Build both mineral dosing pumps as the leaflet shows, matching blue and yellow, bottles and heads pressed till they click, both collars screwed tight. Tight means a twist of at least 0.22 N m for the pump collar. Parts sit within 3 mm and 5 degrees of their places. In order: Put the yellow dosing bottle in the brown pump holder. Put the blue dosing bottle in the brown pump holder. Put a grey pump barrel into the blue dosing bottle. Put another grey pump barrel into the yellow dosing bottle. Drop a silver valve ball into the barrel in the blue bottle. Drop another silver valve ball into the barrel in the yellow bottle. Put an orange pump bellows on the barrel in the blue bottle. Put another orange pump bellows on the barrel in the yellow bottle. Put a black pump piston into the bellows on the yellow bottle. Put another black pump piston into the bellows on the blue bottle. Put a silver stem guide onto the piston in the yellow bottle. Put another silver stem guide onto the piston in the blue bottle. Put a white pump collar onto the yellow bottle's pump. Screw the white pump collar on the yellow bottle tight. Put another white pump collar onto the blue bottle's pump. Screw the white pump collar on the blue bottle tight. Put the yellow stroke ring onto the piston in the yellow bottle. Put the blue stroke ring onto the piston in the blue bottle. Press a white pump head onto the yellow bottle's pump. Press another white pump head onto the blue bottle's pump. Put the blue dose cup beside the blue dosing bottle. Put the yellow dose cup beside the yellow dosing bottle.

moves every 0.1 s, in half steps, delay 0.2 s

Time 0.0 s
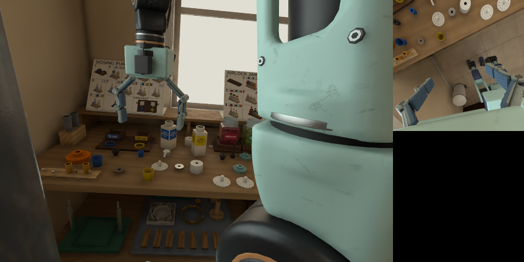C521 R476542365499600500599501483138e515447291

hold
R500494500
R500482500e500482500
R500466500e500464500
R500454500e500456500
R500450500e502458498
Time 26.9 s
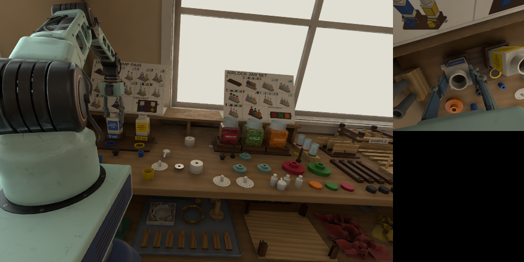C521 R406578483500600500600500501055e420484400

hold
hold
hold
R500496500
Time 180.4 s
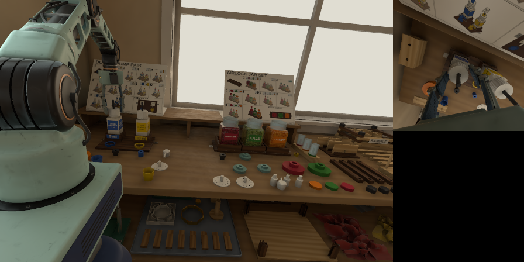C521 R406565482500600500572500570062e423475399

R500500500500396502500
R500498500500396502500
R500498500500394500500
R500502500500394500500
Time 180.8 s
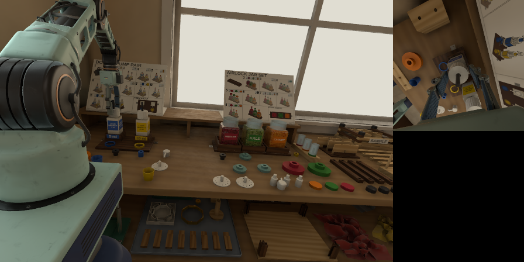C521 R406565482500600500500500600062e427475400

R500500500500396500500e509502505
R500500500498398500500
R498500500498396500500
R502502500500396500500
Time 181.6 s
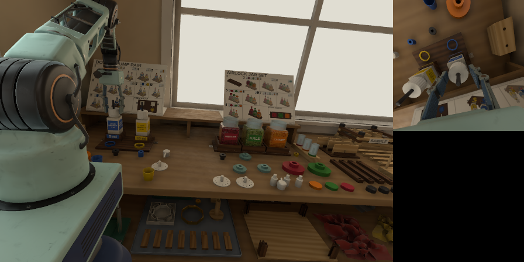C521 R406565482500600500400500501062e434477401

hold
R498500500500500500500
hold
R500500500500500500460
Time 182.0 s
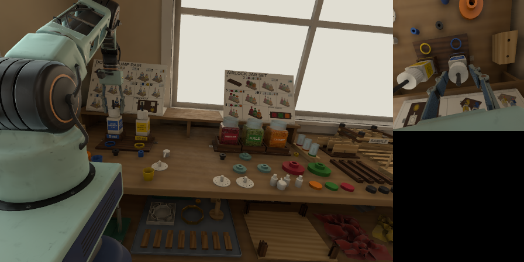C521 R406565482500600500401500487062e435477402

R500500500500500500460
R500500500500500500460
R500500500500500500460
R500500500500500500490
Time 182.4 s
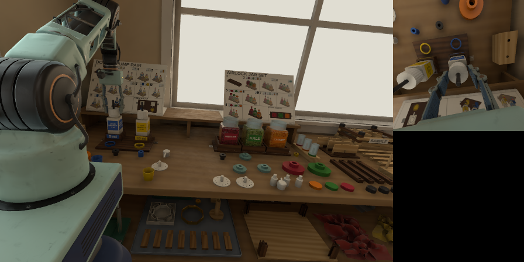C521 R406565482500600500401500486051e435477402

R500500500500500500490
R500500500500506500490
R500500500500528500500
R500500500500556500500
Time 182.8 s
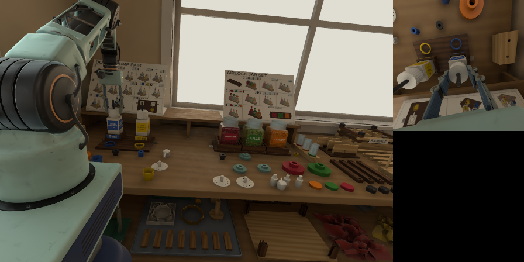C521 R406565482500600500401500487049e435477402

R500500500500578500500
R498500500500590500500
R498500500502592500500
R498500500502594500500
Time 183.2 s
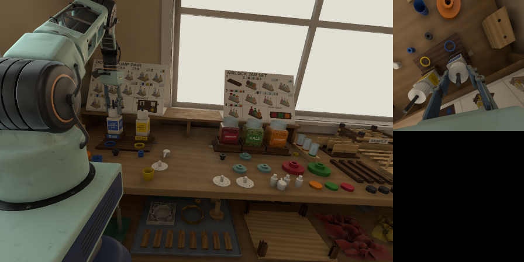C521 R406565482500600500406500533049e433477401

R498500500502594498500
R498500500502592498500
R498500502502594498500
R498500502502594498500
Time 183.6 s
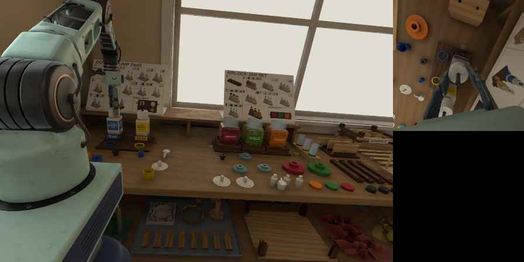C521 R406565482499600500451500587049e430476400

R498500502502596498500
R498500502502596498500
R498500502500594496500
R498500502500594496500
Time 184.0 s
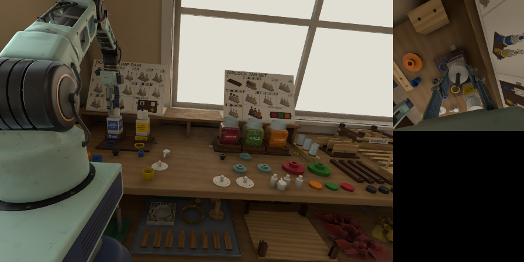C521 R406565482499600500521501598049e427475400

R498500502502594496500
R498500502502596498500
R498500502500596496500
R500500502500594496500
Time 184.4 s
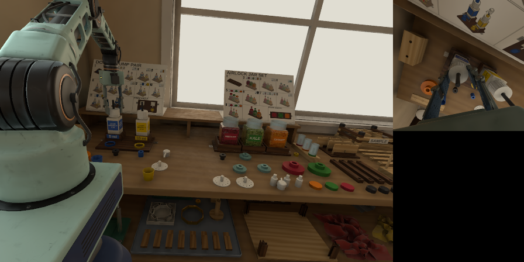C521 R406565482499600500581501559049e423475399

R500500502500594496500
R500500502500592496500
R500500502500584496500e474508497
R500500502500574496500
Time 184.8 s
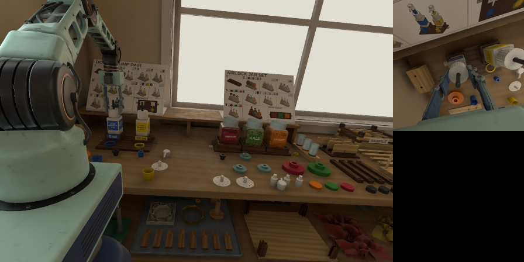C521 R406566482499600500600501490049e420476398

R500500502500564496500
R500500502500554496500
R500500502498546496500
R500500502498540496500
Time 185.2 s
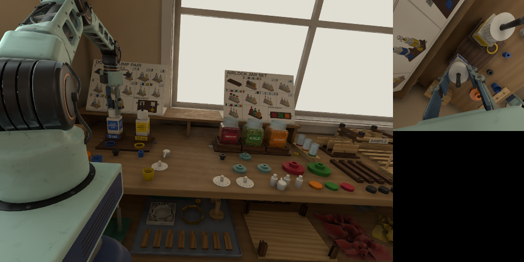C521 R406566482498600500580501440049e416476397

R500500502498532496500
R500500502498526496500
R500500502498522496500
R500500502498520496500
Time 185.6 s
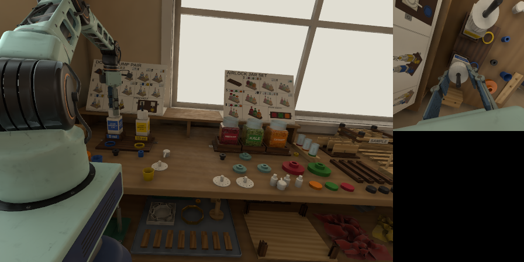C521 R406566482498600500560501420049e415477397

R500500502498514496500
hold
hold
R500500500500500500500
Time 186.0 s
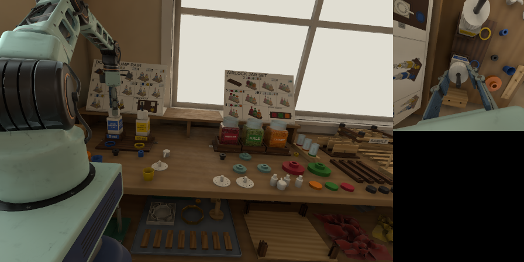C521 R406566482499600501550501414049e414477397

hold
hold
hold
hold
hold
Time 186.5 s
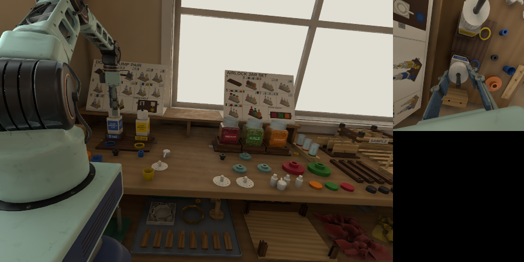C521 R406566482499600501550501414049e414477397

hold
hold
R500500500500500500516
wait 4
R500488500498500498500
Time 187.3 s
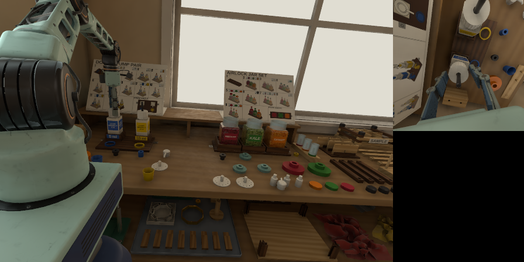C521 R406566482499600501550501414065e414477397

R502466500
R502436502500498498500
R504406500500490498500
R527406495498472500500
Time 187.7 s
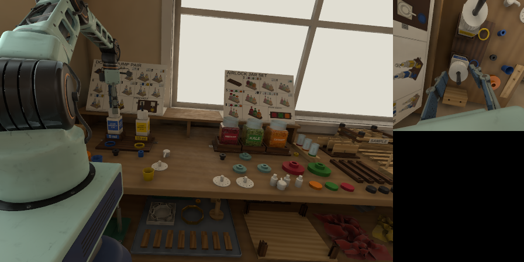C521 R406562482500600500550500414065e414476397

R563422491498448500500
R592456485498434502500
R609484481498430502500
R615502481498432500500
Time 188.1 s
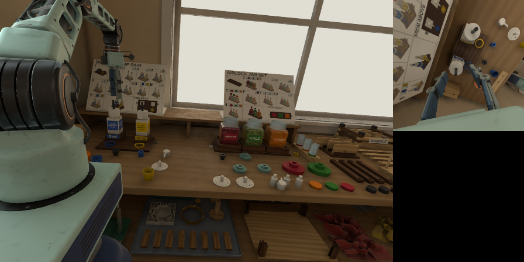C521 R412543482500600500568500427065e419470394

R619504482500430500500
R619504480500430500500
R617504479498430500500
R615508481498430500500
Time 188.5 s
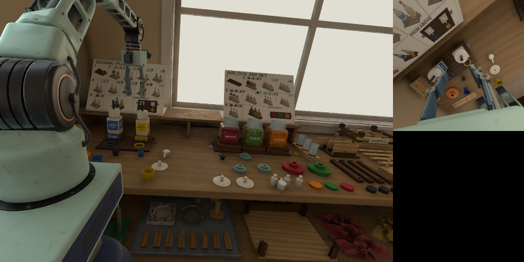C521 R438542478500600500596500472065e432461391

R617512481498430500500
R615514481500430500500
R615516481500430500500
R615516481500432500500
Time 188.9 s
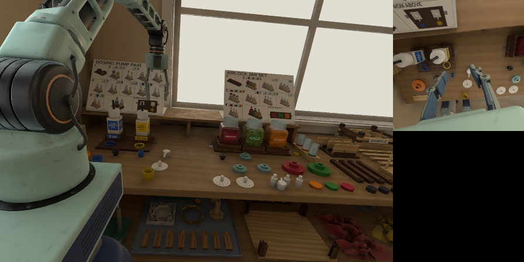C521 R464544474500600500597500525065e446459389

R615516483500432500500
R615518481500430500500
R613518481500430500500e560528501
R613516481500432500500e560534503
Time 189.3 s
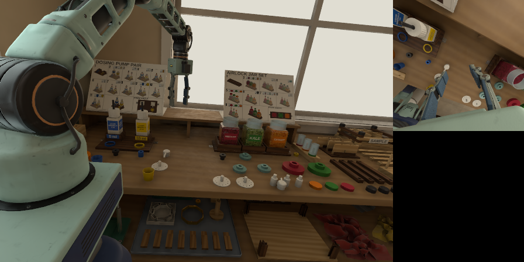C521 R489547470500600500571500571065e461462389

R609516483500434500500
R592514485500446500500
R566510490500462498500
R535504496500478498500
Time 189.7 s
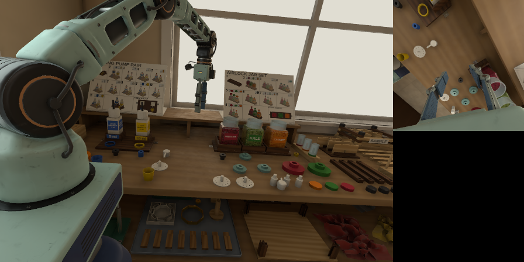C521 R514551466499600500526500597065e475469389

R512500497
hold
hold
hold
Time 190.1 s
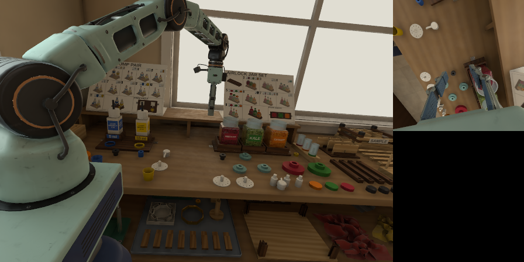C521 R524552465500600500507501600065e481474389

hold
hold
B500498500
B500496500
B500493500
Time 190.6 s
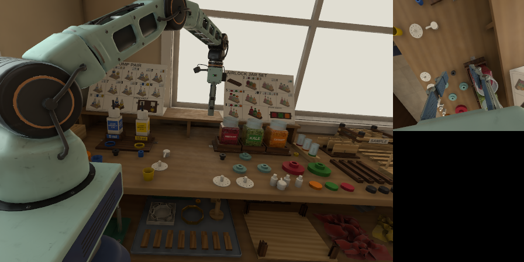C521 R524552465500600500507500600065e481474389

B500490500
B500487500
B500484500
B499482500
